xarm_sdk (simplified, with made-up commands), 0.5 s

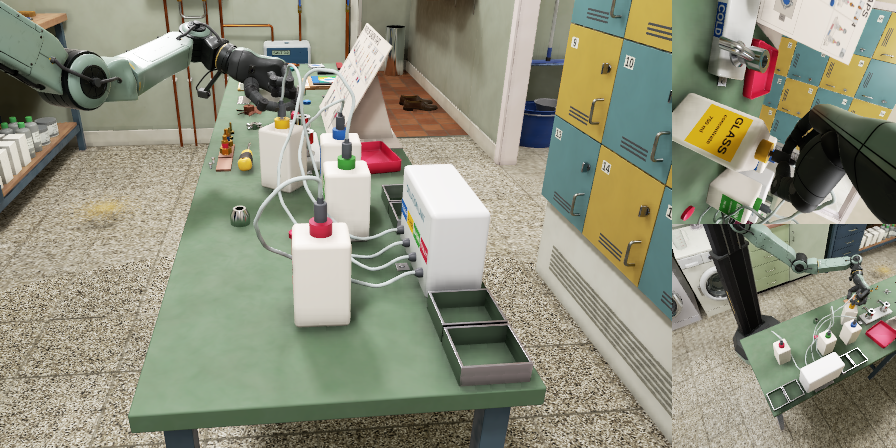R 729 223 180, 6 -91 -41, 100 8 -5, 3, tips 22 39 128, 25 70 130, 8 54 76, -14 52 68. Camera 293 -928 516, 39 81 -45, 90 -44 0
arm.set_servo_cartesian([728.8, 222.6, 180.5, -173.1, 65.5, 101.2])
arm.set_gripper_position(25)
arm.move_thumb(22.5, 39.3, 127.9)
arm.move_index(24.8, 69.9, 129.9)
arm.move_middle(8.3, 53.8, 75.9)
arm.move_ring(-13.5, 52.1, 67.5)

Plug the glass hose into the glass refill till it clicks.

arm.set_servo_cartesian([728.7, 221.3, 175.1, -177.2, 65.7, 97.3])
arm.set_gripper_position(0)
arm.move_thumb(25.5, 55.7, 120.9)
arm.move_index(27.7, 52.8, 119.6)
arm.move_middle(8.3, 54.6, 75.1)
arm.move_ring(-13.5, 52.1, 67.6)
